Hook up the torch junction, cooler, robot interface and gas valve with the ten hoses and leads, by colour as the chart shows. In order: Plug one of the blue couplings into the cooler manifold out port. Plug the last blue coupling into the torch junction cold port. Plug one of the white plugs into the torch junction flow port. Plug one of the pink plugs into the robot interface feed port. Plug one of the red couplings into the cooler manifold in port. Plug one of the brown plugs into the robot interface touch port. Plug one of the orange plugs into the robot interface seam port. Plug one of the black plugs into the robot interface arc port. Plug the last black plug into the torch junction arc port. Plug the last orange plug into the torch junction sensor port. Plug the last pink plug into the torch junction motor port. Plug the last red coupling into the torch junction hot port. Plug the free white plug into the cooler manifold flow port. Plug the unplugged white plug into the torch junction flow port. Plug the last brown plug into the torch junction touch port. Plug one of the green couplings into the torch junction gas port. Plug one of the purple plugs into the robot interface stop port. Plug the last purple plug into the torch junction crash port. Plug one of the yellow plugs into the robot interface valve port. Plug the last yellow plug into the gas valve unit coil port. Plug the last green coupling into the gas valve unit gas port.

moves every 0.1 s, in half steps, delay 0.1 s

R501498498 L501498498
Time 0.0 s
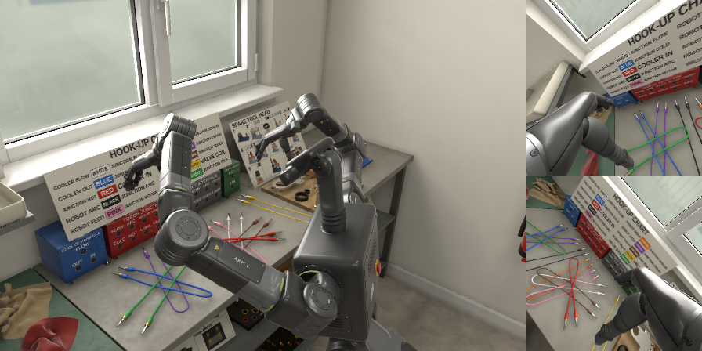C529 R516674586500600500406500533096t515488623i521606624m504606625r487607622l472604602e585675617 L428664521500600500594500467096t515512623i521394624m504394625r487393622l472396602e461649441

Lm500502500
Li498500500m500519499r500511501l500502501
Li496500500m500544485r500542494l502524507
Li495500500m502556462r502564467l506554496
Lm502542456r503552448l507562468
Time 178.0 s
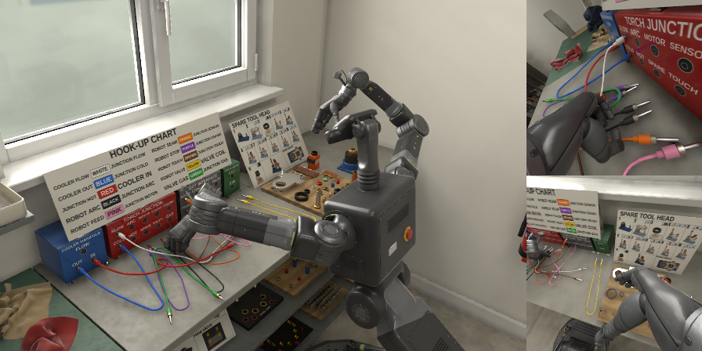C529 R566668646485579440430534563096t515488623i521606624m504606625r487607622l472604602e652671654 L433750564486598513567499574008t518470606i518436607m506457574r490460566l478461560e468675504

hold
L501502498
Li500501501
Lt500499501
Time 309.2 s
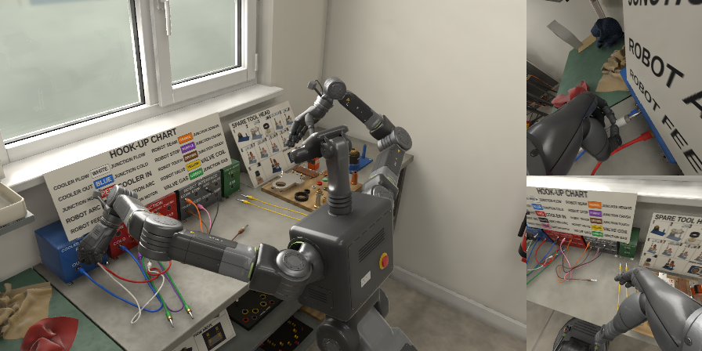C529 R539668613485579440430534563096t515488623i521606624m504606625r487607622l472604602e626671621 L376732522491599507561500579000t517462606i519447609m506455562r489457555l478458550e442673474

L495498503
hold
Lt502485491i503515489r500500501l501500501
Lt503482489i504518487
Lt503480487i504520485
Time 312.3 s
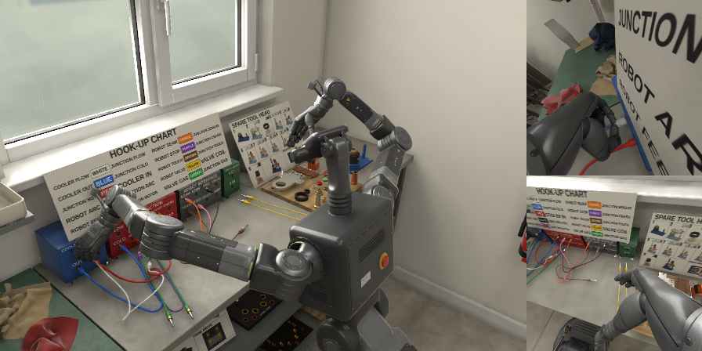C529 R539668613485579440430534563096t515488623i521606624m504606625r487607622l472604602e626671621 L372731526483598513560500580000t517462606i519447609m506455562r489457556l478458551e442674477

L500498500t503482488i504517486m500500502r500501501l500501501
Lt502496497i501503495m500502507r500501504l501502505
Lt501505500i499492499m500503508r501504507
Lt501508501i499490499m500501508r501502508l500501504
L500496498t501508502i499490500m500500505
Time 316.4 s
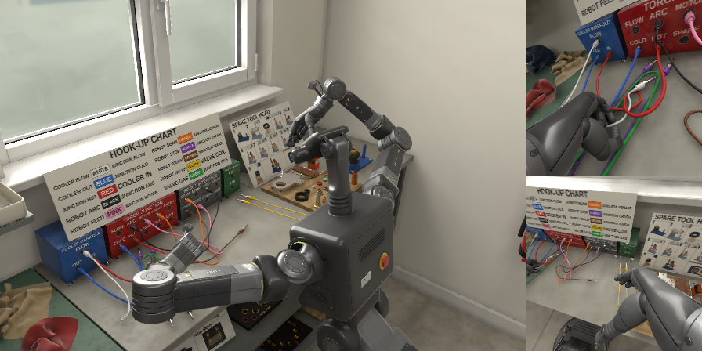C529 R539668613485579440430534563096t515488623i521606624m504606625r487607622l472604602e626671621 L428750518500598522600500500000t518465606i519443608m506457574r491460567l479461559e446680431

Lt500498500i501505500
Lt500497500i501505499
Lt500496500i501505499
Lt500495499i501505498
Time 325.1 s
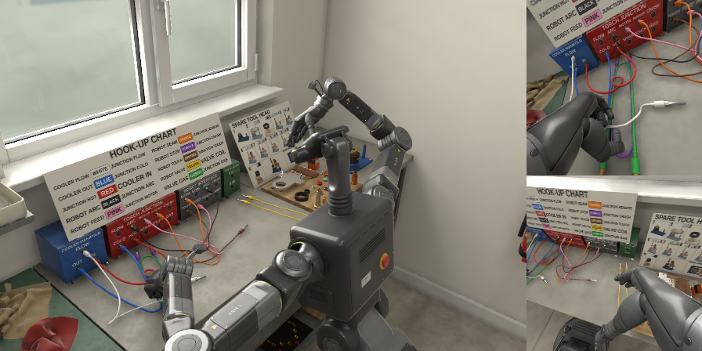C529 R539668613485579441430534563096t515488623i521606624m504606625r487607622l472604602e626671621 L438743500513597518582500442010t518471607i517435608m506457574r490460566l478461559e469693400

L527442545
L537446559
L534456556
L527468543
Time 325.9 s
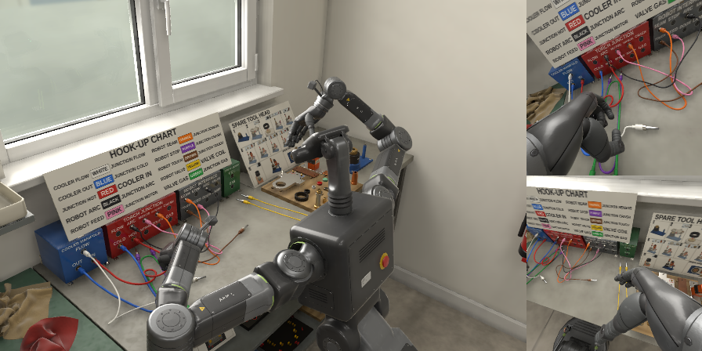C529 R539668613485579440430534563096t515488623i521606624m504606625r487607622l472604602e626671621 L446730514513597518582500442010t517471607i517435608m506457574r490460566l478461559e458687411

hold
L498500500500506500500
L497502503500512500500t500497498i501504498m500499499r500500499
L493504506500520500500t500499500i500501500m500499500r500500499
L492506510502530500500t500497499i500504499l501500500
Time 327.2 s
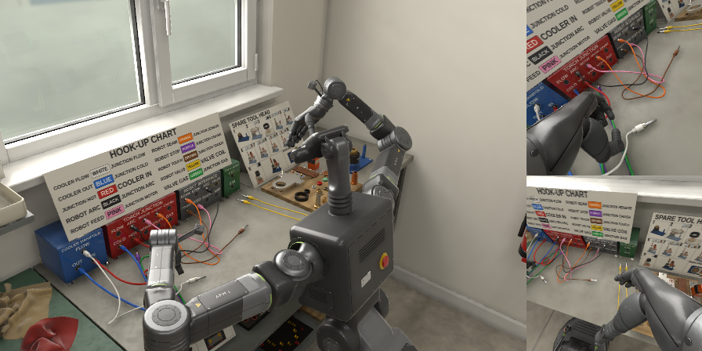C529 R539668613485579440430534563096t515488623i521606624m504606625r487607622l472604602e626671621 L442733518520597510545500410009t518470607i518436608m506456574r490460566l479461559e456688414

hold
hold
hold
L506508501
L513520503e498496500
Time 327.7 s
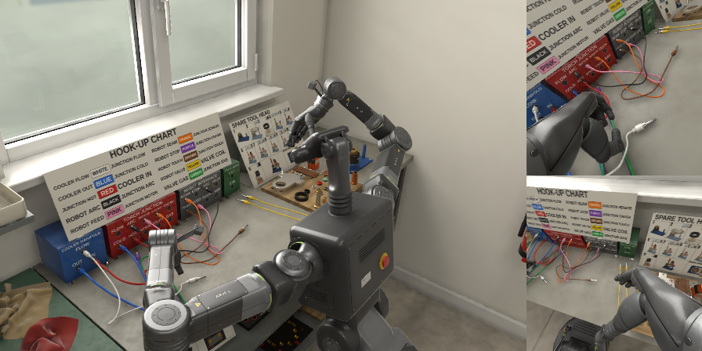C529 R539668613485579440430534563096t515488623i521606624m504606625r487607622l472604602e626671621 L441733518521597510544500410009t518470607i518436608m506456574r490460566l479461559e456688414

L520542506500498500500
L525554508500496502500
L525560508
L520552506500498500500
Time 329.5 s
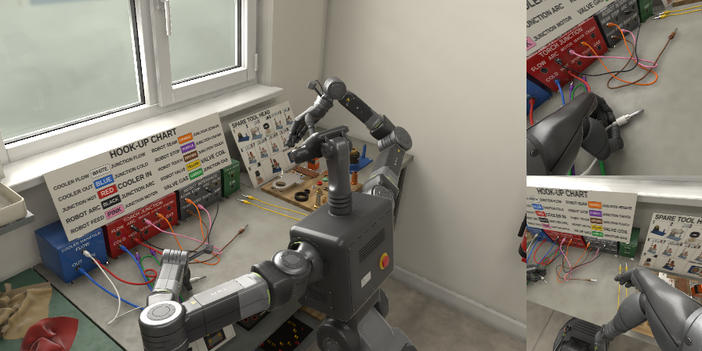C529 R539668613485579440430534563096t515488623i521606624m504606625r487607622l472604602e626671621 L447751520520597510546500411002t518465606i518441608m506456574r490460566l479461559e454690416

Lt500498500i500505500
Lt500497500i500503499
L500488500t501492495i502509494m500500499r500500498l500500499
L500476498t502483488i504517487m500500497r500500497l500500498
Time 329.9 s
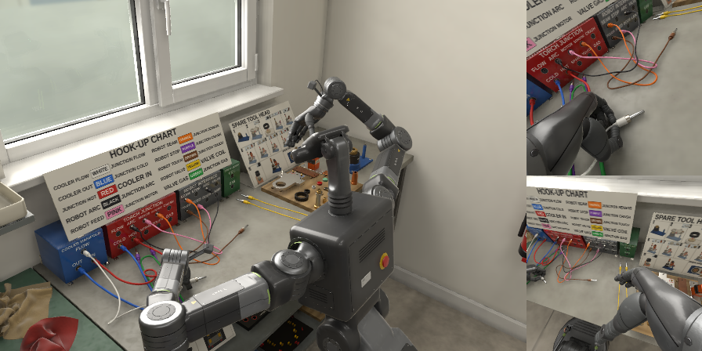C529 R539668613485579440430534563096t515488623i521606624m504606625r487607622l472604602e626671621 L447751520520597510546500411000t518464607i519445609m506456574r490460566l479461559e454690416

L497452497t504475481i505524480l501500497
L492436494m500500497r500500497
L490432494i505523481m500500497r500500497l501499498
L490444494t504476482m500500497l500500498
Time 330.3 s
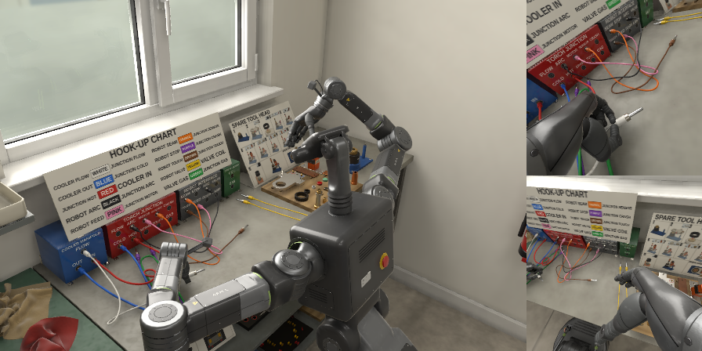C529 R539668613485579440430534563096t515488623i521606624m504606625r487607622l472604602e626671621 L446743520520597511546500411000t518462605i519447608m506456571r490460563l479461557e455689415

L495466495t504475482i506524480m500500497r500500497l500500498
Lm500500497l500500498
hold
Lt504475481m500500497r500499497l500499498
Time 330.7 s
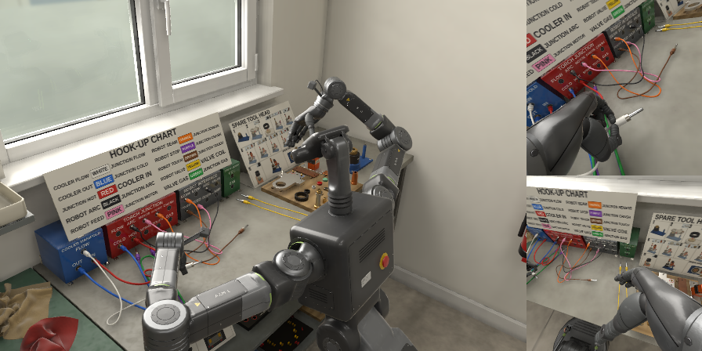C529 R539668613485579440430534563096t515488623i521606624m504606625r487607622l472604602e626671621 L445736519520597510546500411000t518462606i519447608m506456567r490460560l479460554e456688414

hold
Lm500500497l500499498
hold
Lm500499498r500499499l500499499
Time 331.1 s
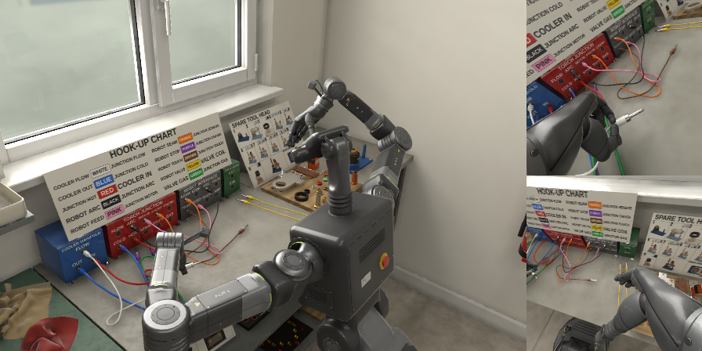C529 R539668613485579440430534563096t515488623i521606624m504606625r487607622l472604602e626671621 L445736519520597510546500411000t518462606i519447608m506456564r490459557l478459552e456688414

hold
hold
Li506524479r499499499
hold
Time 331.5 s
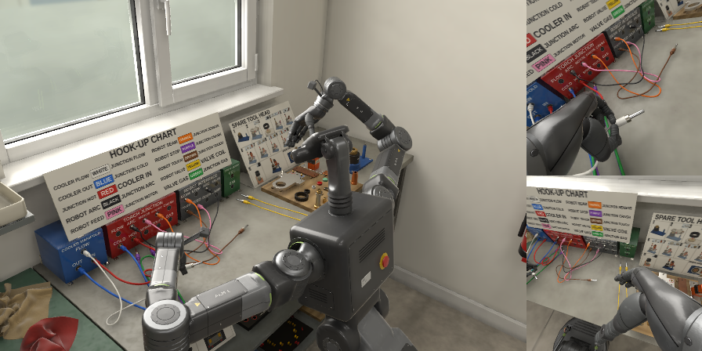C529 R539668613485579440430534563096t515488623i521606624m504606625r487607622l472604602e626671621 L445736519520597510546500411000t518462606i519447608m506455562r490458557l478458551e455688414

hold
L498494500500496500500
L492490502501488498500
L484482504503478495500
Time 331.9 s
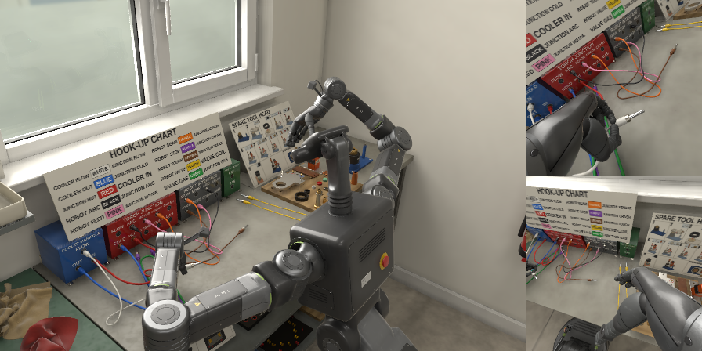C529 R539668613485579440430534563096t515488623i521606624m504606625r487607622l472604602e626671621 L445736519520597511546500411000t518462606i519447608m506455562r490458556l478458551e455688414

L478476503504468493500
L472468505508460492500e500488500
L467464508510450489500
L463460509510446489500
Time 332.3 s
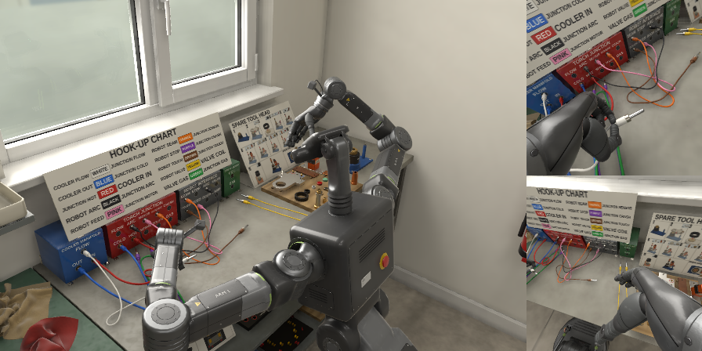C529 R539668613485579440430534563096t515488623i521606624m504606625r487607622l472604602e626670621 L441732520522596518563500422000t518462606i519447608m506455562r490458556l478458551e456687414

L463462509510444491500
L462466513509444496500
L463472517506444499500
L464480521500444500500
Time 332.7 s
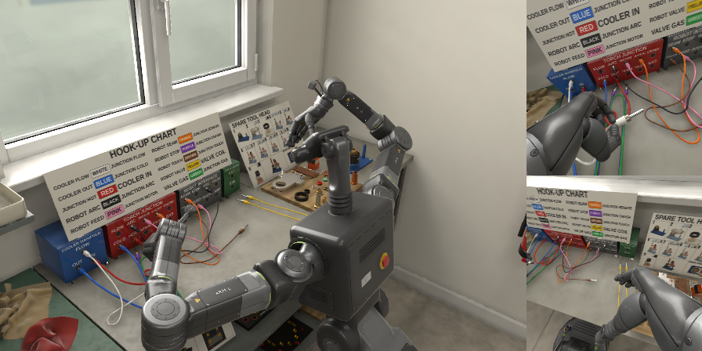C529 R539668613485579440430534563096t515488623i521606624m504606625r487607622l472604602e626670621 L434726523519593530584500446000t518462606i519447608m506455562r490458556l478458551e454685416

L465490525496442501500e465468568
L467498526492442502500
L468500528488442503500
L468500528488442501500
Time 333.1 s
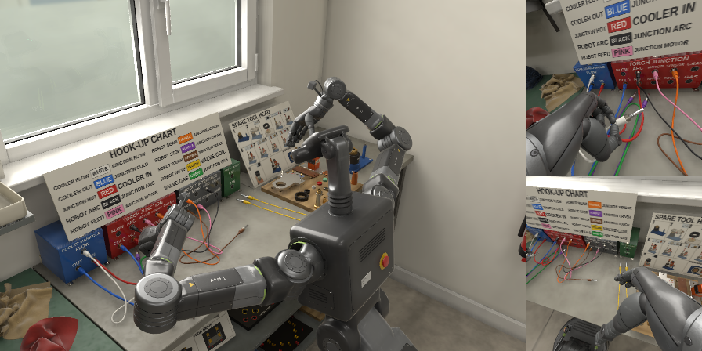C529 R539668613485579441430534563096t515488623i521606624m504606625r487607622l472604602e626671621 L425723528505594535599500486000t518462606i519447608m506455562r490458556l478458551e448679428

L468502530487444499500
L468502530487444497500
L468502528487444497500e487474610
L466502529489444497500
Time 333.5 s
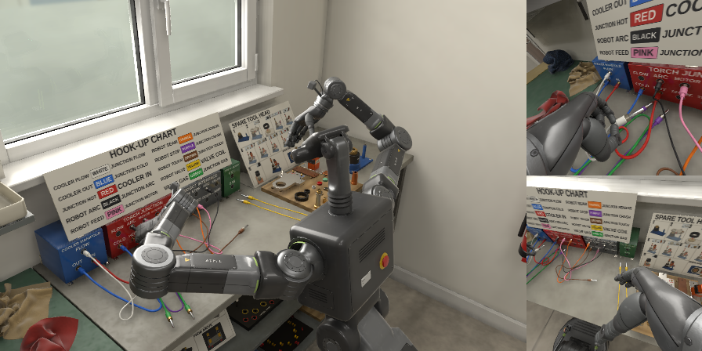C529 R539668613485579441430534563096t515488623i521606624m504606625r487607622l472604602e626670621 L418724534494596526597499524000t518462606i519447608m506455562r490458556l478458551e443674448

L466504529489444497500
L463512527490448494500
L460520524493452496500
L459526518495460497500
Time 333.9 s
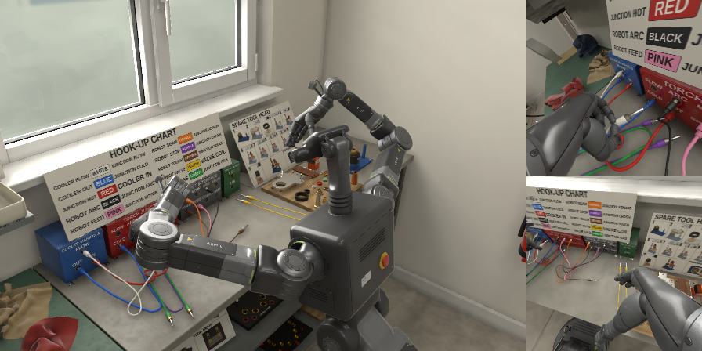C529 R539668613485579440430534563096t515488623i521606624m504606625r487607622l472604602e626670620 L411725539489598516581500558000t518462606i519447608m506455562r490458556l478458551e442672468

L462528513498470499500
L469522507500480500500
L478516503500488500500
L488508501500494500500
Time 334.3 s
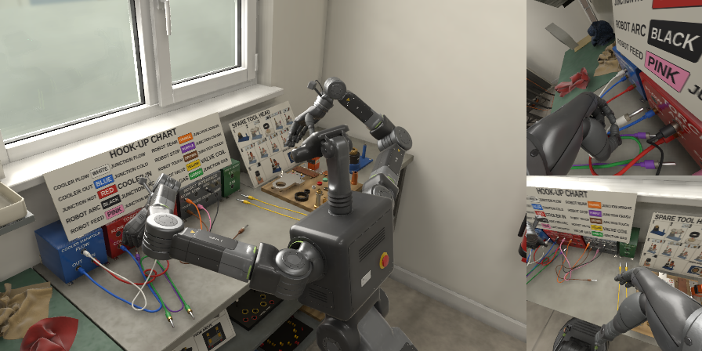C529 R539668613485579440430534563096t515488623i521606624m504606625r487607622l472604602e626670620 L404730542488599511566500575000t518462606i519447608m506455562r490458556l478458551e443675479

L496504499
hold
L500498498500500502500
hold
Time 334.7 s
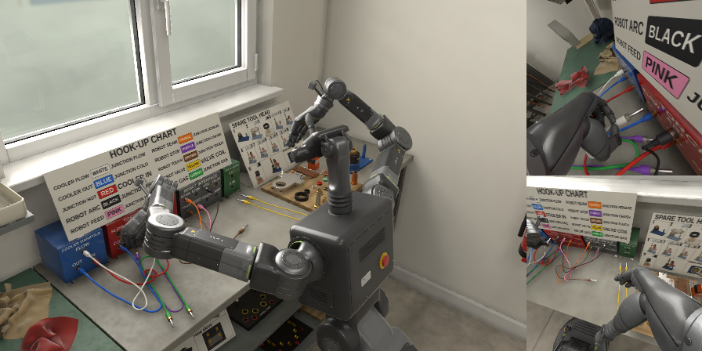C529 R539668613485579440430534563096t515488623i521606624m504606625r487607622l472604602e626670620 L402732543488599510564500577000t518462606i519447608m506455562r490458556l478458551e443676481

hold
L501498498
L500498498
L494498501
L489498505
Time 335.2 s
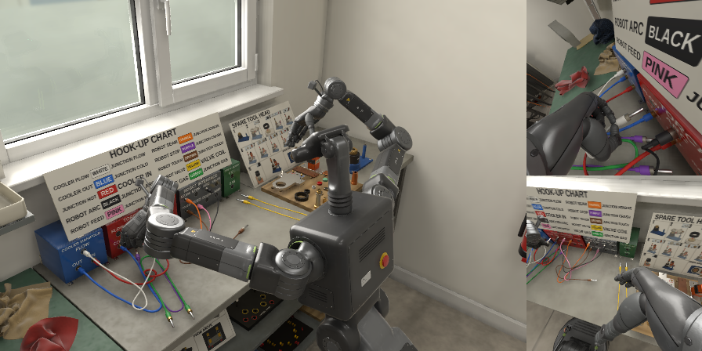C529 R539668613485579440430534563096t515488623i521606624m504606625r487607622l472604602e626670620 L402732543487599510564500577000t518462606i519447608m506455562r490458556l478458551e443676481

L486500510
L484500510
L486498510
L487498507
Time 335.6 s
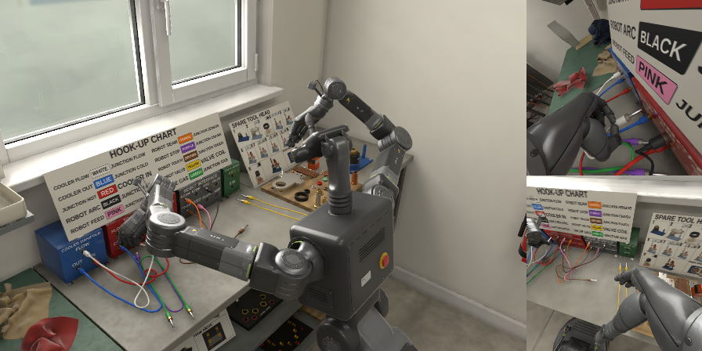C529 R539668613485579440430534563096t515488623i521606624m504606625r487607622l472604602e626670620 L399732545487599510564500577000t518462606i519447608m506455562r490458556l478458551e443677484

L489498507
L491498506
L491498506
L493498504
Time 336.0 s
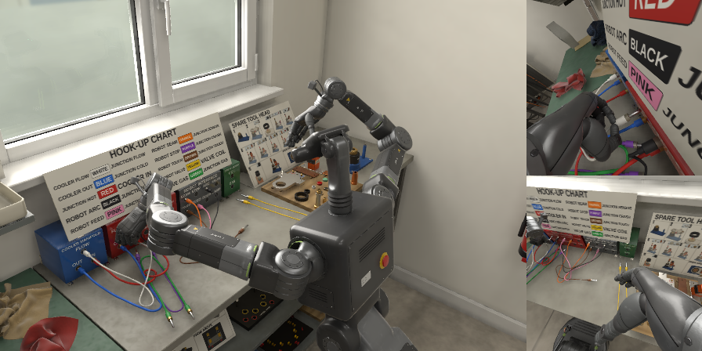C529 R539668613485579440430534563096t515488623i521606624m504606625r487607622l472604602e626670620 L397732547487599510564500577000t518462606i519447608m506455562r490458556l478458551e444677486

hold
hold
hold
L496496501
L495492505502500501500
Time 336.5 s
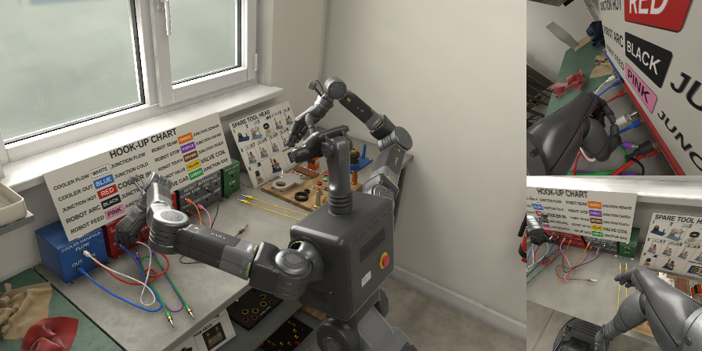C529 R540668613485579440430534563096t515488623i521606624m504606625r487607622l472604602e626670620 L396732547487599510564500577000t518462606i519447608m506455562r490458556l478458551e444678487

L492492508
L488492511
L488494511
L488494511502500501500
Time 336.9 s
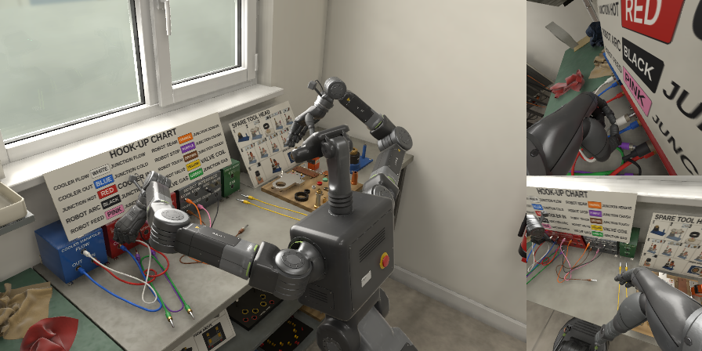C529 R539668613485579440430534563096t515488623i521606624m504606625r487607622l472604602e626670620 L395731549487599511564500577000t517462606i519447608m506455562r490458556l478458551e445678489

L486494512
L485494514
hold
hold
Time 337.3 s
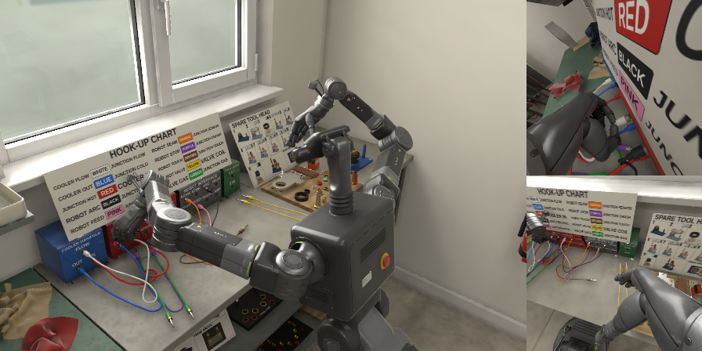C529 R540668613485579441430534563096t515488623i521606624m504606625r487607622l472604602e626670620 L393731550487598511564500577000t517462606i519447608m506455562r490458556l478458551e446678491

hold
hold
L493496506
L488496509
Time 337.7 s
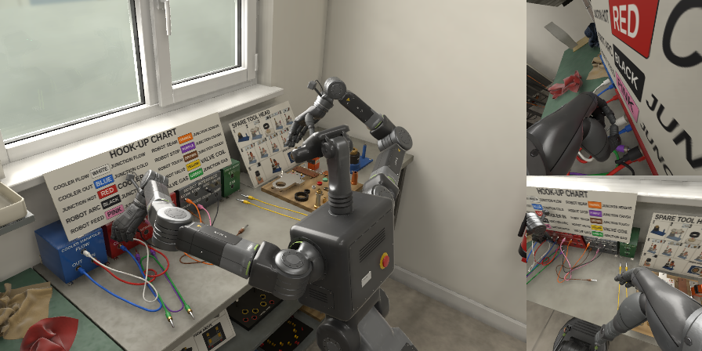C529 R539668613485579440430534563096t515488623i521606624m504606625r487607622l472604602e626670621 L393731550487598511564500577000t517462606i519447608m506455562r490458556l478458551e446678492

L488496509
L490496509
L491496506
L495496503
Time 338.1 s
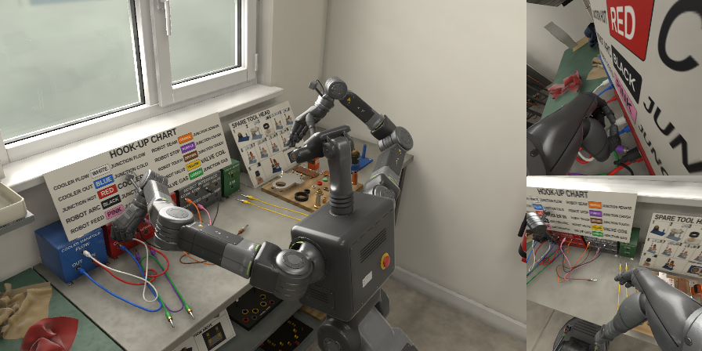C529 R540668613485579441430534563096t515488623i521606624m504606625r487607622l472604602e626670621 L392731551487598511564500577000t517462606i519447608m506455562r490458556l478458551e446679493

L500496500
L503496497
L505496497
hold
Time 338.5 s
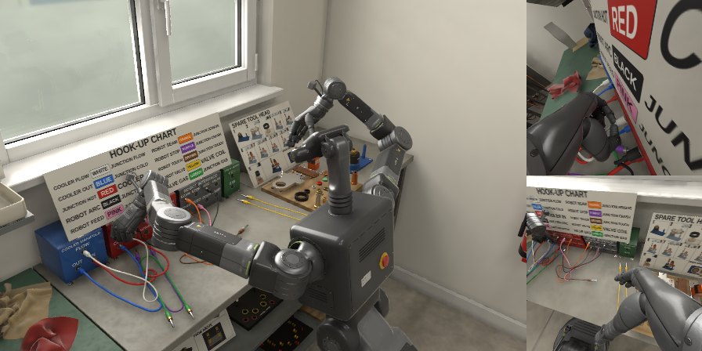C529 R539668613485579440430534563096t515488623i521606624m504606625r487607622l472604602e626670620 L392731551486598512564500577000t517462606i519447608m506455562r490458556l478458551e446678492

hold
L502498500i506525479r500499500
L500498500t503481487i504518485m500500503r500500502l500501501
Lt501495497i501503495m500501506r500502506l500501503
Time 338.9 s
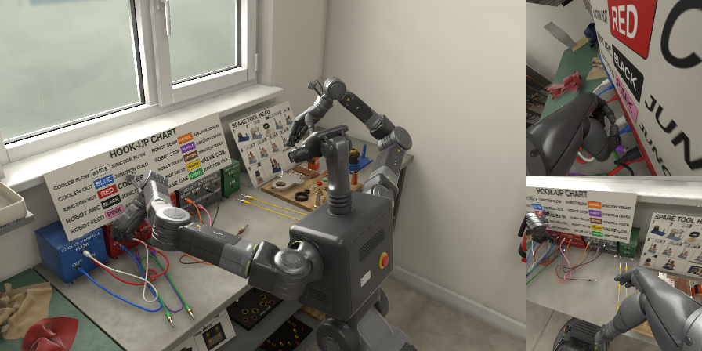C529 R539668613485579440430534563096t515488623i521606624m504606625r487607622l472604602e626670620 L392731551486598512564500577000t517462606i519447608m506455562r490457556l478458551e446678491

Lt501506501i499491499m500501510r500502505l501503506
Lt500509502i498489500r500502507l501502507
Lt500510502i498490500m500500505
L499490496t500506500i499495500m500500502r500500504
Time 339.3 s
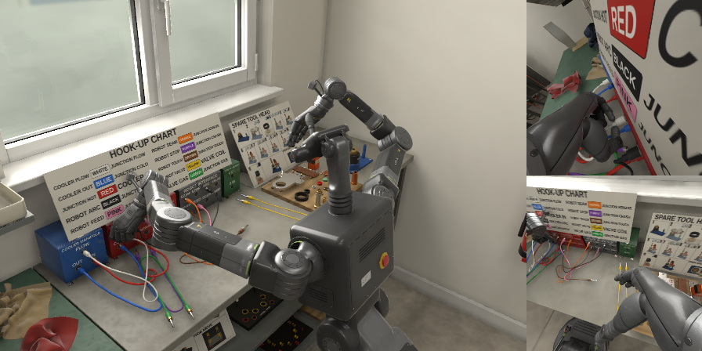C529 R540668613485579440430534563096t515488623i521606624m504606625r487607622l472604602e626670620 L392731551486598512564500577005t518468607i518438608m506456572r490460563l479461558e446678492

L502478493500502500500t500501499i500499500m500500502
L513462487500508500500i500501500
L530452478500516500500
L553452479500526502500t500499500
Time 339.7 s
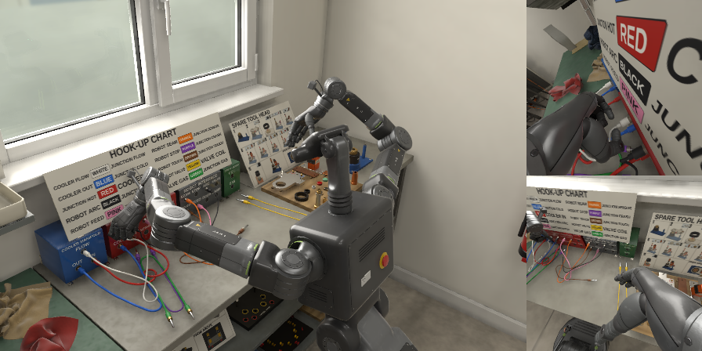C529 R539668613485579440430534563096t515488623i521606624m504606625r487607622l472604602e626670620 L394727550487598512567500574009t517470606i518435608m506457574r490460566l479461559e445676490

L575458486502536501500i500501500
L596472506502544500500
L608484523502550500500
L616498544500552500500
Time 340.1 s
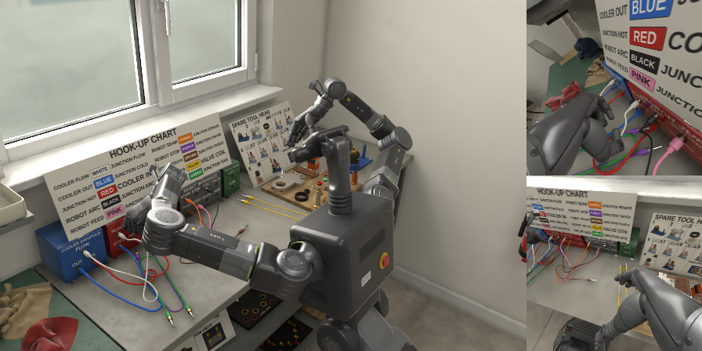C529 R540668613485579440430534563096t515488623i521606624m504606625r487607622l472604602e626670620 L409720549489598516583500555008t518470606i518436608m506457574r490460566l479461559e443670477

L620502555500552500500
L622504561501552498500e508488525
L622504561501554498500
L621504559502554500500
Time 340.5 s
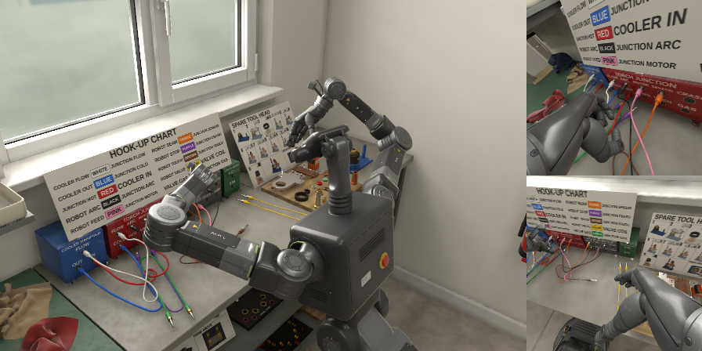C529 R539668613485579440430534563096t515488623i521606624m504606625r487607622l472604602e626670621 L433720560495598520597500523008t518470606i518436608m506457574r490460566l479461559e444668478

L621504559502554500500
L619508558502552500500
L616512554502550500500
L611522551503550497500
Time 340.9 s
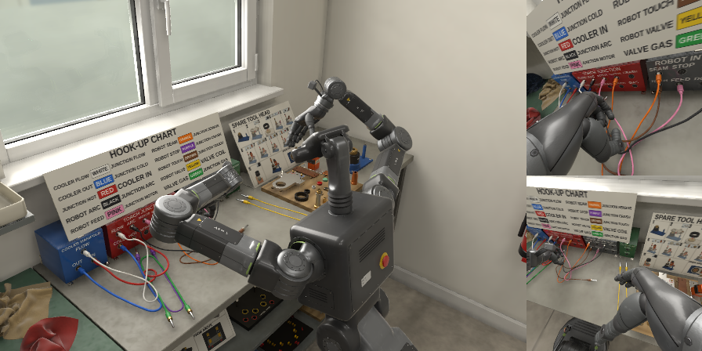C529 R540668613485579440430534563096t515488623i521606624m504606625r487607622l472604602e626670621 L456722572502598521599501488008t518470606i518436608m506457574r490460566l479461559e447667486

L603532545503550497500
L587540535501542498500
L572540526502536500500
L549532517502526500500
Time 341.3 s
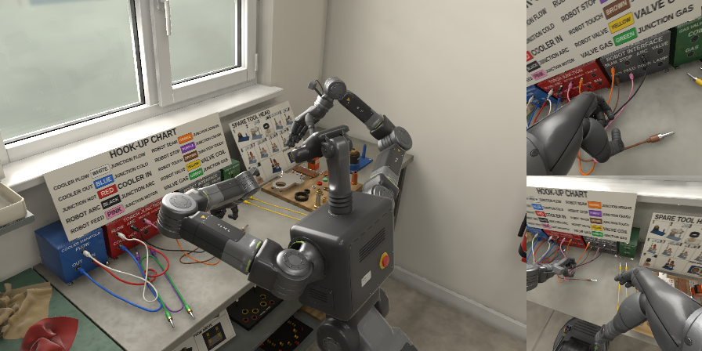C529 R539668613485579440430534563096t515488623i521606624m504606625r487607622l472604602e626670621 L476729581509598520591500458008t518470606i518436608m506457574r490460566l479461559e449670495

L533522509502516500500
L515510503502508500500
L506504501
hold
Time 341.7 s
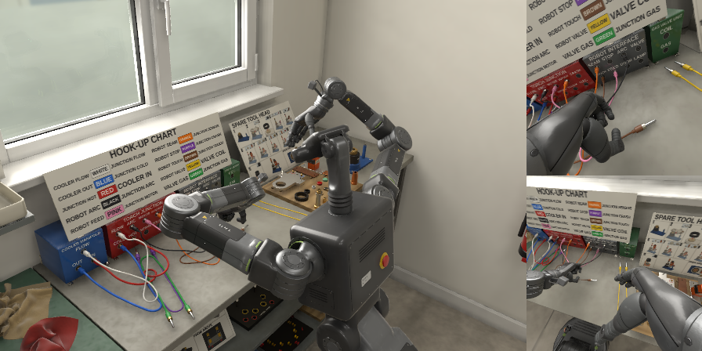C529 R539668613485579440430534563096t515488623i521606624m504606625r487607622l472604602e626670621 L482733583511597519586500448008t518470606i518436608m506457574r490460566l479461559e450673499

hold
hold
L504508501
L507520504
L511542512500498500500
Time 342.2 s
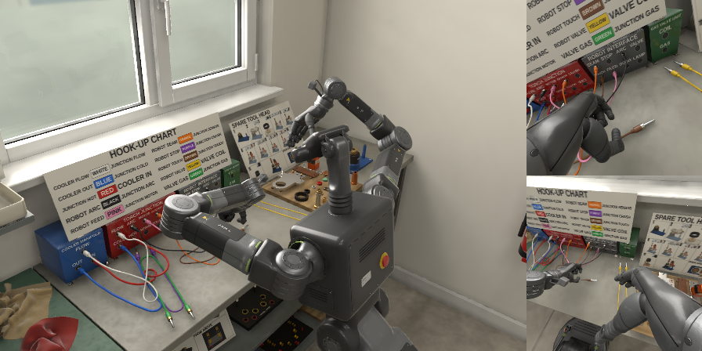C529 R539668613485579440430534563096t515488623i521606624m504606625r487607622l472604602e626670621 L482734584511597520586500448008t518470606i518436608m506457574r490460566l479461559e450674499

L514554517e512526532
L514558515500498500500
L511552512500498500500
L507544504
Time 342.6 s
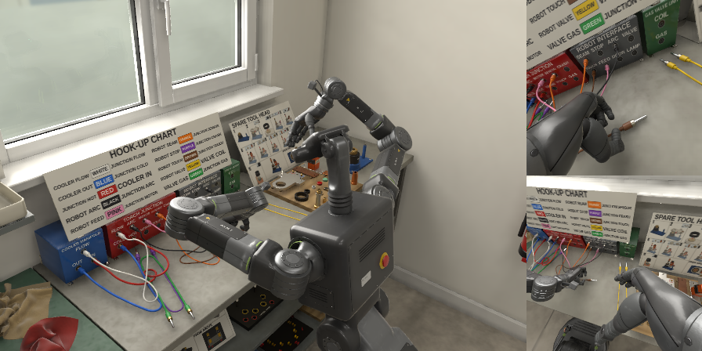C529 R539668613485579440430534563096t515488623i521606624m504606625r487607622l472604602e626670621 L484743587511597519586500449008t518470606i518436608m506457574r490460566l479461559e452679504

L504534499
L500522498
L500514498
hold
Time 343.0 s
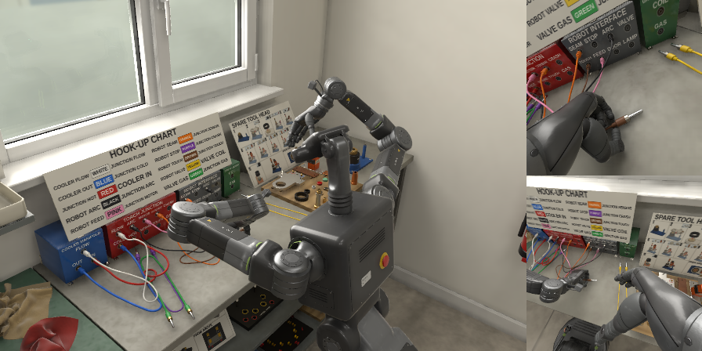C529 R539668613485579440430534563096t515488623i521606624m504606625r487607622l472604602e626670621 L485751588511597519587500450008t518470606i518436608m506457574r490460566l479461559e452683507

hold
hold
L500496498t500496500i501505500
L500492498
Li501505500
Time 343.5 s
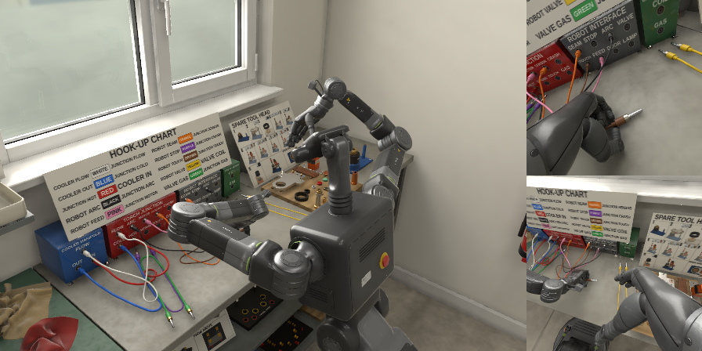C529 R539668613485579440430534563096t515488623i521606624m504606625r487607622l472604602e626670621 L485752588511597519587500450007t518469606i518437608m506457574r490460566l479461559e453684507

Lt500498500i500505500
Li500505500
Lt500498500i500505500
Lt500501500i500501500
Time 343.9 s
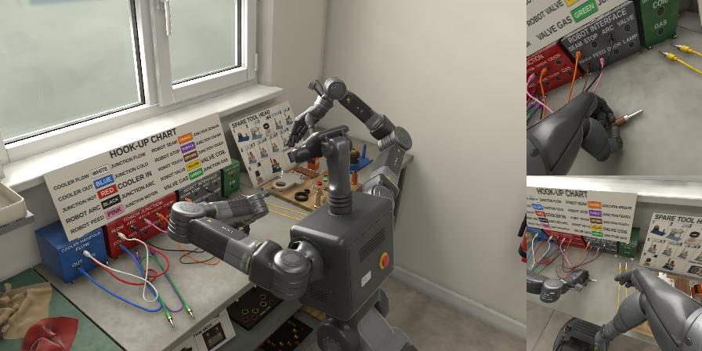C529 R539668613485579440430534563096t515488623i521606624m504606625r487607622l472604602e626670621 L485751588511597519587500450000t518465607i518444608m506457574r490460566l479461559e452683507

L500496498t501494496i502507496m500500498r500500499l500500499
L501488498t502486491i503513491m500500497r500500497l501500498
L499474496t502482489i503516488m500500497l501499497
L498452492t501488493i502512492m500500497r500500497
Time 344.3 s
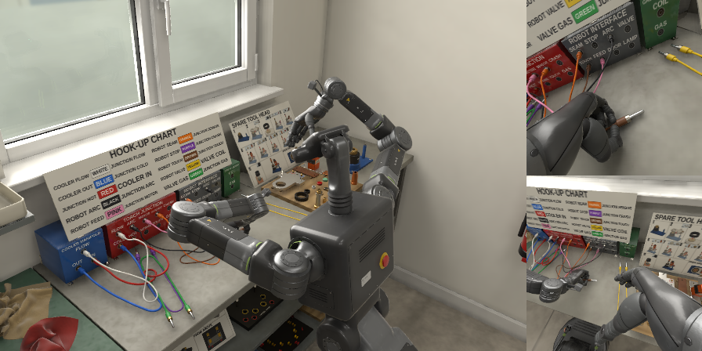C529 R539668613485579440430534563096t515488623i521606624m504606625r487607622l472604602e626670621 L485750588511597519587500450000t518463605i519446607m506456572r490460564l479461558e452683507

L495434489t501489495i502511494m500500497r500500497l501499497
L495432487m500500497
L495444487m500500497r500500497l500500498
L496466491t501488494i502512493m500500497r500499497l500500498
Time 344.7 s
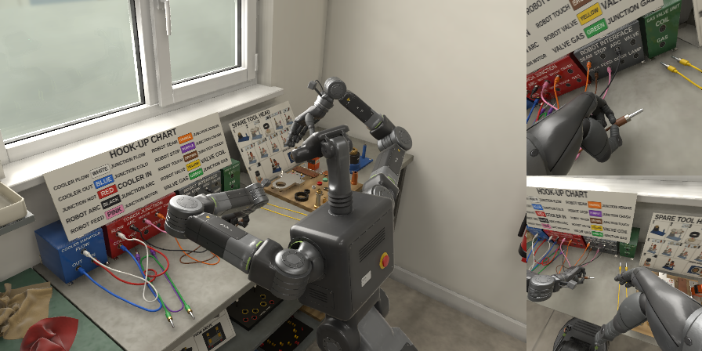C529 R539668613485579440430534563096t515488623i521606624m504606625r487607622l472604602e626670621 L484739586511597520587500450000t518463605i519447608m506456569r490460561l479460555e452677504

hold
Lm500500497r500499497l500499498
hold
hold
